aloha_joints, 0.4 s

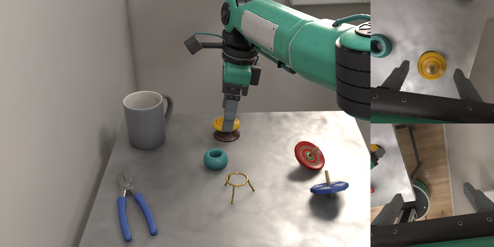R joints 81 64 -57 101 -89 115 -144, 549 -424 274, 0 0 -100, 0 -100 0, 110. L joints 83 -14 -95 56 -104 80 -108, 637 -206 50, 18 0 -98, 0 -100 0, 81. Torso joints 585. Camera 626 678 555, 9 -86 -51, -100 -7 -6
[1.455, -0.238, -1.652, 0.977, -1.807, 1.397, -1.892, 0.74, 1.419, 1.111, -0.995, 1.756, -1.559, 2.013, -2.515, 1.00, 0.585]

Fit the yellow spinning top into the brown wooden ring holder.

[1.538, -0.223, -1.602, 1.028, -1.757, 1.472, -1.876, 0.74, 1.419, 1.111, -0.996, 1.755, -1.559, 2.013, -2.516, 1.00, 0.585]
